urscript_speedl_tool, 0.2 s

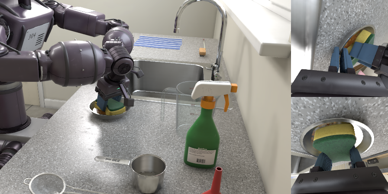R -109 420 865, -24 94 25, -71 1 -71, 44. L -103 427 928, 1 82 -58, 2 -58 -82, 7. Camera 1362, 2 41 91, 100 -4 0

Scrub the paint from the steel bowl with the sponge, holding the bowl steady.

speedl(in_tool([-0.006, 0.000, 0.036, 0.00, 0.00, 0.00]), a=5) # right
rq_move(142) # right
speedl(in_tool([0.000, 0.000, 0.000, 0.00, 0.00, 0.00]), a=5) # left
rq_move(237) # left
